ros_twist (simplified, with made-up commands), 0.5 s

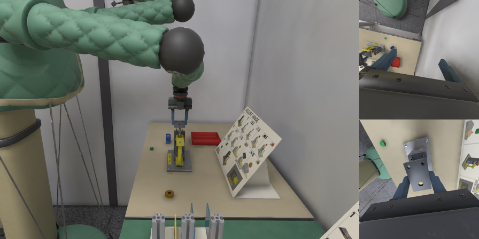R 619 95 207, 0 0 -100, 100 1 0, 51. L 302 579 640, 0 0 -100, 0 100 0, 110. Base. Camera 587 -991 602, 3 94 -33, 100 -2 3

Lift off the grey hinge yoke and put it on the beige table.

right_twist: {linear: {x: -0.096, y: -0.205, z: 0.021}, angular: {x: 0.00, y: 0.00, z: 0.00}}
right_gripper: {position: 0.041}
left_twist: {linear: {x: 0.000, y: -0.003, z: 0.001}, angular: {x: 0.00, y: 0.00, z: 0.00}}
left_gripper: {position: 0.110}
cmd_vel: {linear: {x: 0.000, y: 0.000}, angular: {z: 0.000}}
